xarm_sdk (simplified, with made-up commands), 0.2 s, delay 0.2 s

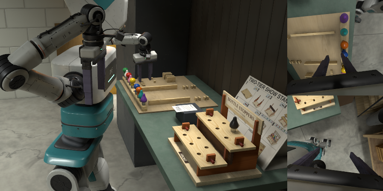R 179 -320 371, 0 0 -100, 0 -100 0, 128. L 214 515 144, -3 25 -97, -88 -47 -10, 50. Base. Camera 504 -1326 786, -15 92 -37, 99 17 2
right.set_servo_cartesian([179.4, -319.5, 371.4, -180.0, -0.1, -0.1])
right.set_gripper_position(850)
left.set_servo_cartesian([214.1, 514.6, 144.4, -174.2, 13.7, -60.3])
left.set_gripper_position(332)
base.move(0.0, 0.0, 0.0)

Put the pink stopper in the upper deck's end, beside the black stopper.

right.set_servo_cartesian([179.4, -319.7, 371.6, -180.0, 0.0, -0.1])
left.set_servo_cartesian([147.7, 594.2, 136.9, -177.9, 25.0, -63.6])
